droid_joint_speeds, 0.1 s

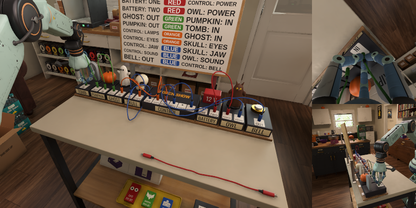R joints -24 43 60 -4 59 10, 594 269 75, 12 7 -99, 96 25 13, 5, tips 0 -10 142, 9 6 143, -9 6 143. Torso joints 200. Base. Camera -40 -362 491, 77 30 -56, 36 -93 0

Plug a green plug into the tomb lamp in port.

[-0.01, -0.11, 0.01, 0.00, 0.09, 0.00, 1.00, 0.000, -0.080, 0.050, 0.120, 0.080, 0.080, -0.130, 0.080, 0.080, 0.000, 0.000, 0.000, 0.00]
